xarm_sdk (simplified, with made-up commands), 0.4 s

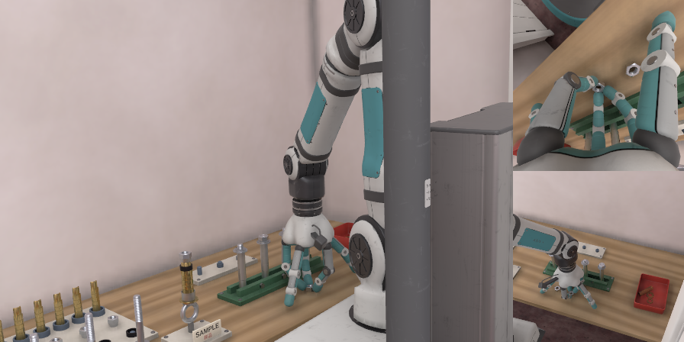R 343 -157 835, 0 0 -100, 100 -7 0, 15, tips 0 -15 146, 101 -33 139, 9 12 146, -10 13 147, -105 -34 135. Camera -417 850 1337, 65 -73 -20, -76 -65 -5
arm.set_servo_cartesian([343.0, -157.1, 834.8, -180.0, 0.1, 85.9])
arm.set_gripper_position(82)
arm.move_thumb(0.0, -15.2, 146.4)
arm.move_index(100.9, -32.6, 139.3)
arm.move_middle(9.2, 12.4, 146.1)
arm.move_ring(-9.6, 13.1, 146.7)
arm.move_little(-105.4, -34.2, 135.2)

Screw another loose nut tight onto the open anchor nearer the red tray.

arm.set_servo_cartesian([342.7, -156.7, 845.0, -179.9, 0.1, 85.9])
arm.set_gripper_position(1)
arm.move_thumb(0.0, -3.0, 140.0)
arm.move_index(95.4, -30.7, 142.6)
arm.move_middle(3.3, 4.6, 141.2)
arm.move_ring(-3.1, 3.7, 140.8)
arm.move_little(-95.1, -30.9, 141.9)
